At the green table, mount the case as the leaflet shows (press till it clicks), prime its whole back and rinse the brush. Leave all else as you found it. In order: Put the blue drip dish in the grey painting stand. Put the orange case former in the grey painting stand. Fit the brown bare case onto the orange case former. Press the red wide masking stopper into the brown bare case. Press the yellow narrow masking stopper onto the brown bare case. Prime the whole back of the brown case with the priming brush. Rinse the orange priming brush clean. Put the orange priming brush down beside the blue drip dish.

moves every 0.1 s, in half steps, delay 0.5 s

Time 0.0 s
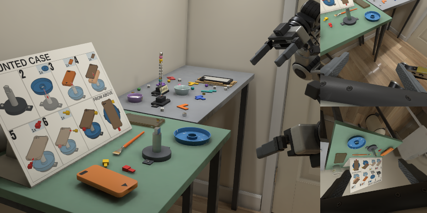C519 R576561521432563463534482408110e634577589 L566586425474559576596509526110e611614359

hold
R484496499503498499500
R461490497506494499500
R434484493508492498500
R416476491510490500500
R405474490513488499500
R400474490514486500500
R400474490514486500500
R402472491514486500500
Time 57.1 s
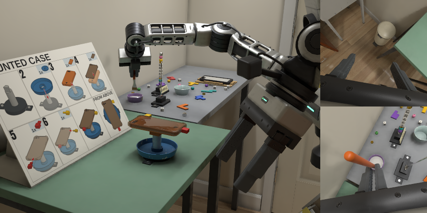C519 R478592600494578562599496515008e553550573 L529572377447585493486500599083e598569340

R500512490
R499504487
R501502488
R500500493
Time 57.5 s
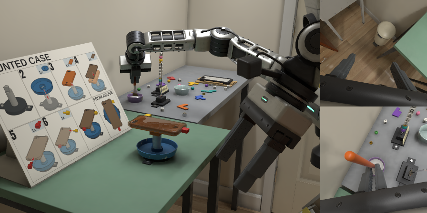C519 R478600605494578562599496515008e553556576 L529572377447585493487500599083e598569340

R499500497
hold
hold
R502480501
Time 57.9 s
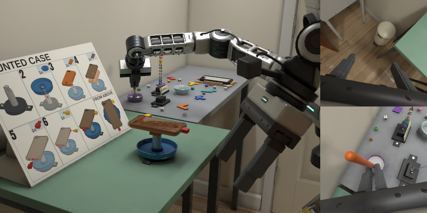C519 R478602603494578563599496515008e553556576 L529572377447585493486500599083e598569340

R502460501
R501440496500498500500
R501436481500494500500
R503448446500484500500
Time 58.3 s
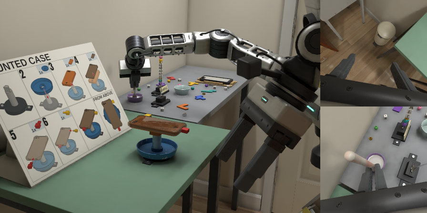C519 R478602602494578562599496515008e553556575 L529572377447585493486500599083e598569340

R506468414500474500500
R508480401500470500500
R508482396498470499500
R508484396498470499500
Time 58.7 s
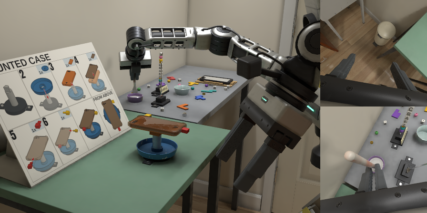C519 R478591601492578562598496517008e554552575 L529572377447585493486500599083e598569340

R509484395500470500500
R509484395500470500500
R508482394498470499500e493476478
R508482394498470499500
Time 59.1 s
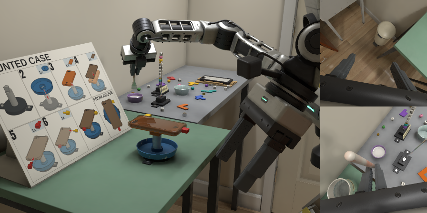C519 R480585581479578559593496538008e557549576 L529572377447585493486500599083e598569340

R509484395500468500500
R508484396500468500500
R507484395500470500500
R508482394500470500500
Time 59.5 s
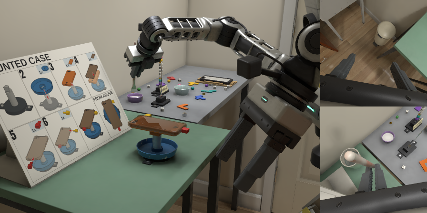C519 R481582558467578553582496558008e557545573 L529572377447585493486500599083e598569340

R511484393498470499500
R509482395498468499500e486476457
R509484395500468500500
R511482393500470500500
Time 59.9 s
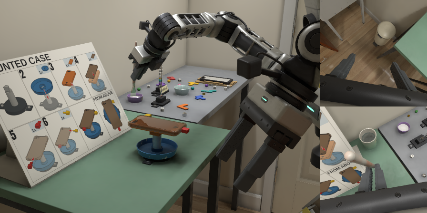C519 R483578535455578544566496575008e553541567 L529572377447585493486500599083e598569340

R509486395500470500500
R509492402500472500500
R509500416500476500500
R505516447500484500500
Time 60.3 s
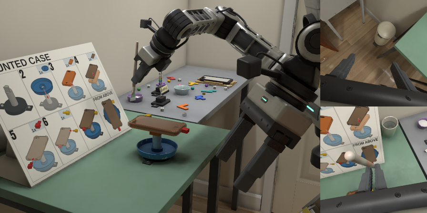C519 R485574515447578534550496587008e551537560 L529572377447585493486500599083e598569340

R501530481
R500526500
hold
R500500500
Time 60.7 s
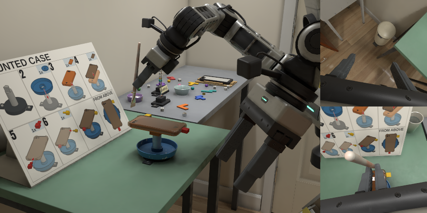C519 R487572493442578523530495595008e547534549 L529572377447585493486500599083e598569340

hold
hold
R500506500500496500500
R500512500500492500500
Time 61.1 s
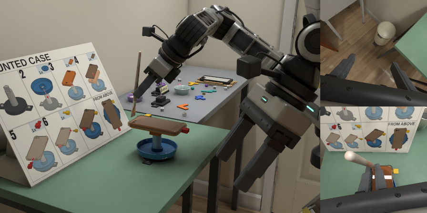C519 R488577489440578520526495597008e545535546 L529572377447585493487500599083e598569340

R500514500501490498500
R500514500501492498500
R500512500
R500508500500498500500
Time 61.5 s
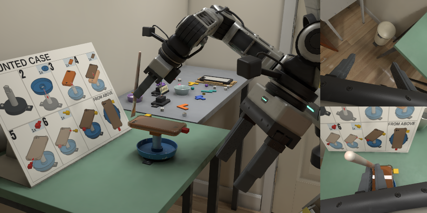C519 R488577489440578520525495597008e545535546 L529572377447585493486500599083e598569340

hold
hold
R505504496
R511504495
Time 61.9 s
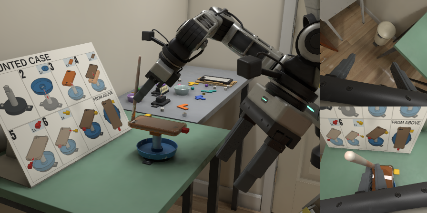C519 R488580489440578516519495598008e544537548 L529572377447585493486500599083e598569340

R515504493
R516502491
R517502490
R516502491
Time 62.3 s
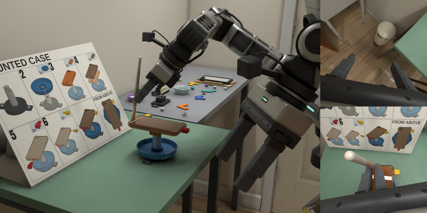C519 R488580488439578516519495598008e545537548 L529572377447585493487500599083e598569340

R516502491
R517502493
R517502493
R515502493
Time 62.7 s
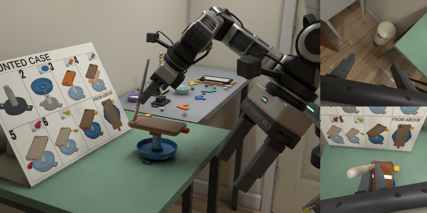C519 R491580487440578516519495598008e545536547 L529572377447585493486500599083e598569340

R516500491
R516500491e505490493
R516502491
R515500493
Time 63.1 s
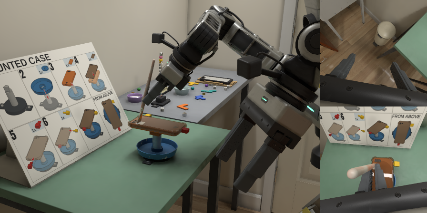C519 R494580486439577516519494598008e545536547 L529572377447585493486500599083e598569340

R516500494
R516500494
R516500491
R516500491
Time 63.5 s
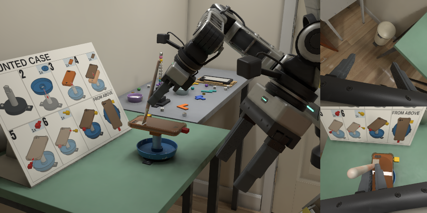C519 R497580484439578516519494598008e545535546 L529572377447585493486500599083e598569340

R515500493
R515500493
R515500493
R515500493
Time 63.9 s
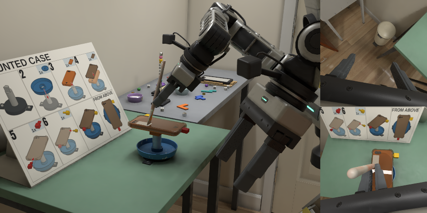C519 R501580482439578516519494598008e546533545 L529572377447585493486500599083e598569340

R515500493
R515500493
R515500493
R515500493
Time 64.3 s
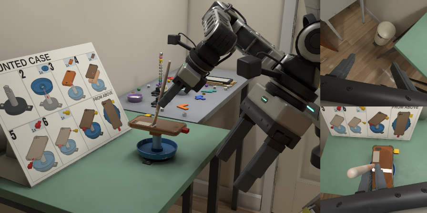C519 R504580481439578516519494598008e546533544 L529572377447585493486500599083e598569340

R515500493
R515500493
R515500493
R515500493
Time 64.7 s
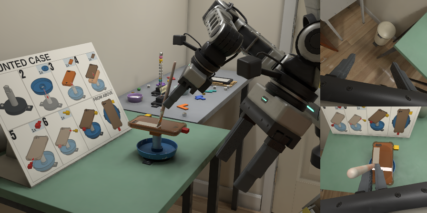C519 R507580479440578516519495598008e546532543 L529572377447585493486500599083e598569340

R515500493
R515500493
R516500491
R516500491
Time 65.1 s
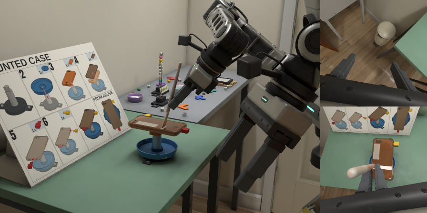C519 R510580478440578516519494598008e546531541 L529572377447585493486500599083e598569340

R515500493
R513500495
R515500493
R515500493
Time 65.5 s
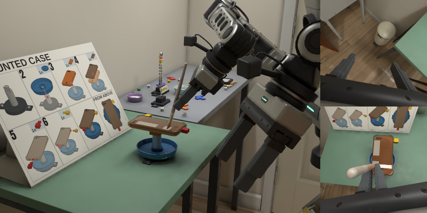C519 R514580476440578516519495598008e547530540 L529572377447585493486500599083e598569340

R509500497
R503498499
R499488497
R499476497
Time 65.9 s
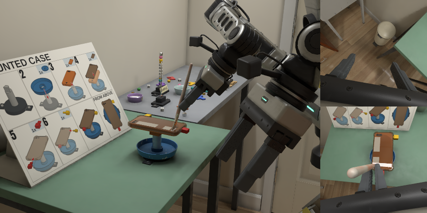C519 R517580475440578516519495598008e547529538 L529572377447585493486500599083e598569340

R500470493
R500472490
R498484492
R499494497
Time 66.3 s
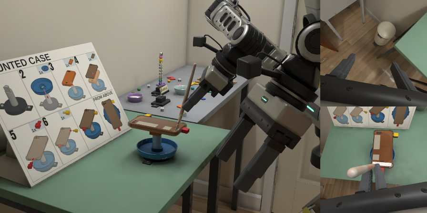C519 R518580474440578516519494598008e547529537 L529572377447585493486500599083e598569340

hold
hold
R478504511
R454506524500498500500
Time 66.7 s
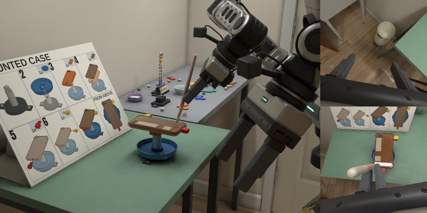C519 R518574472440578516519495598008e548527536 L529572377447585493486500599083e598569340

R437508535e494516533
R428506538502498501500
R424506540
R423510542500496500500
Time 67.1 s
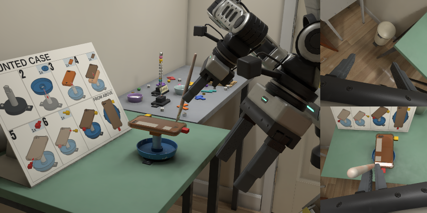C519 R518574472440578516519494598008e549527536 L529572377447585493486500599083e598569340

R426508541
R436508536500498500500
R458514522
R480518511
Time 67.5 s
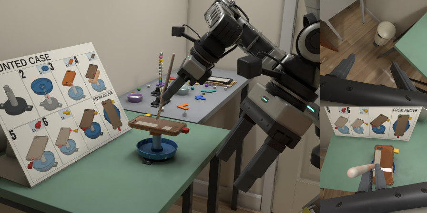C519 R502575481440578516517494598008e547532544 L529572377447585493486500599083e598569340

R493516503
R500510500
R501506498
hold
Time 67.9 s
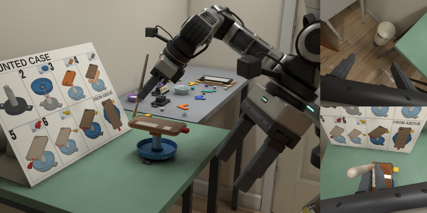C519 R488578488440578514516494599008e545537549 L529572377447585493486500599083e598569340

R500502500
hold
hold
R503502499
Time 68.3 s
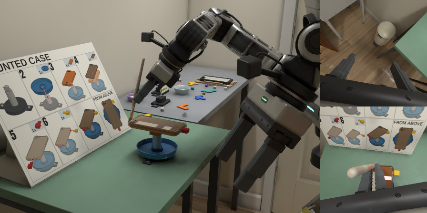C519 R488580489439578514516494599008e544538549 L529572377447585493486500599083e598569340

R508502498
R512502496
R515502493
R516502491
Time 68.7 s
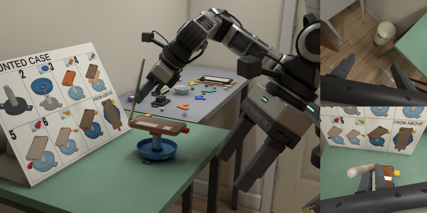C519 R488580489439578515516494599008e544538549 L529572377447585493487500599083e598569340

R517502493
R517502493
R516502491
R516502491
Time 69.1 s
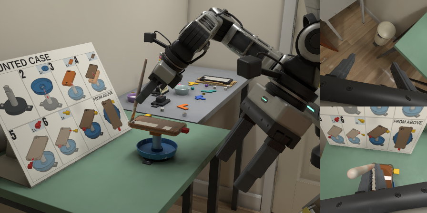C519 R490580488439578515516494599008e545537549 L529572377447585493487500599083e598569340

R516502491
R516502491
R516502491
R517502493
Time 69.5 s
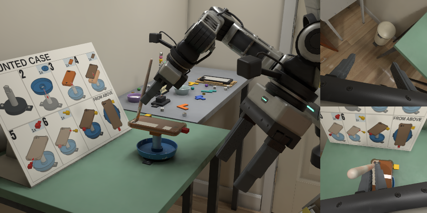C519 R493580487439578515516494599008e545537548 L529572377447585493486500599083e598569340

R516502494
R515502493
R516502491
R516502491
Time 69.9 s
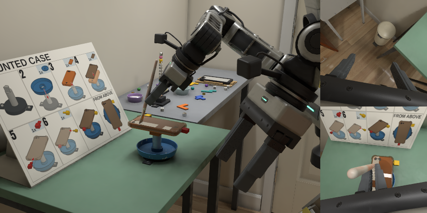C519 R496580485438577515516493599008e545536547 L529572377447585493486500599083e598569340

R516502491
R516502491
R517502493
R516502494
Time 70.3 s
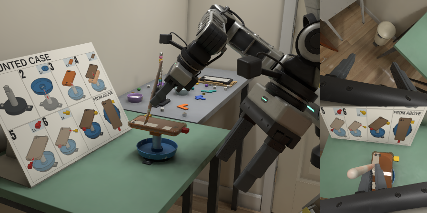C519 R499580484439578515516494599008e545535547 L529572377447585493486500599083e598569340

R515502493e505492493
R516502491
R516502491
R516502491
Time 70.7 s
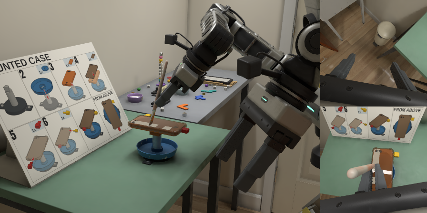C519 R502580482439578515516494599008e545534545 L529572377447585493486500599083e598569340

R516502491
R516502491
R515502493
R515502493
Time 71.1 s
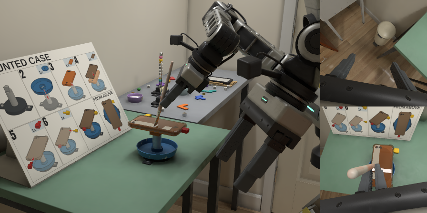C519 R506580480439578515516493599008e546533544 L529572377447585493486500599083e598569340

R515502493
R516502491
R516502491
R516502491
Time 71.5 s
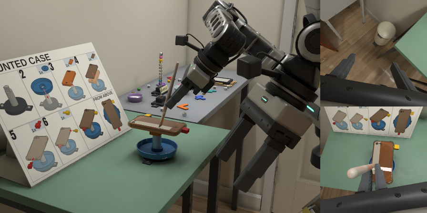C519 R509580479439578515516494599008e546532543 L529572377447585493486500599083e598569340

R517502493
R515502493
R515502493
R516502491
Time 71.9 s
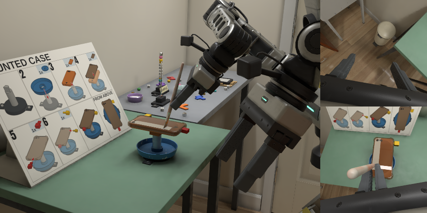C519 R512580477439578515516494599008e547531541 L529572377447585493487500599083e598569340

R516502491
R515502493
R515502493
R511502495
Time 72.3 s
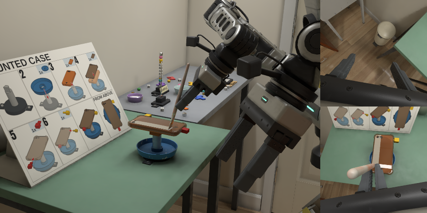C519 R515580476439578515516494599008e547530540 L529572377447585493487500599083e598569340

R504500498
R501488498
R499476497
R498470492
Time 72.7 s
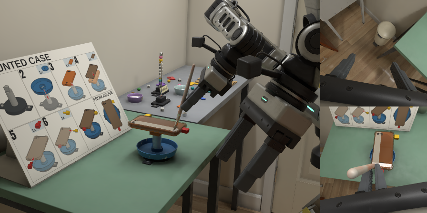C519 R518580474439578515516494599008e547529538 L529572377447585493486500599083e598569340

R498472489
R498482492
hold
hold
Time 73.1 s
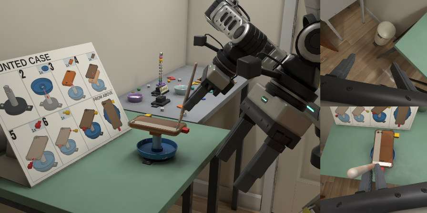C519 R519578474440578514515494599008e548528538 L529572377447585493486500599083e598569340

hold
R490486515500504500500
R476474532500508500500
R457480555500516500500
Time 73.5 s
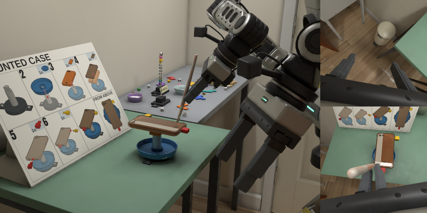C519 R519574472440578514516494599008e548527536 L529572377447585493486500599083e598569340

R442494577502524501500e505510545
R433500587500526500500e504514547
R431500589500526500500e504516544
R433500590500528500500
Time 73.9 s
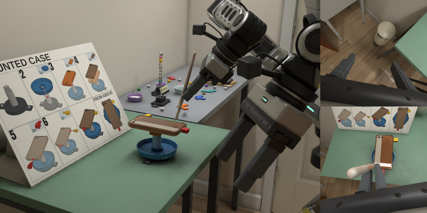C519 R516571475440578516518494598008e549527539 L529572377447585493487500599083e598569340

R435500591502528501500
R438502591502526501500
R443504594502526501500
R447506597500528500500
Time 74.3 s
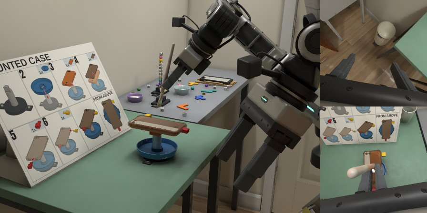C519 R504570491443578525534494594008e550529546 L529572377447585493487500599083e598569340

R454508599500528500500
R461510602500528500500
R466512605502528501500
R472514607501528503500
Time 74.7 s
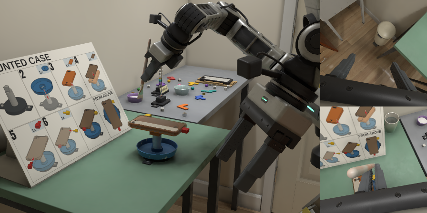C519 R491571510450578537552493585008e550533554 L529572377447585493487500599083e598569340

R479518607502526501500e512514528
R487520607500526500500
R492518606500526500500
R497522607500526500500
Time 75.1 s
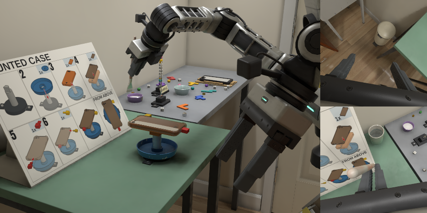C519 R481573532459579546569493572008e550538560 L529572377447585493487500599083e598569340

R498524608502526501500
R501522608502526501500
R501522608500526500500
R502522606500526500500
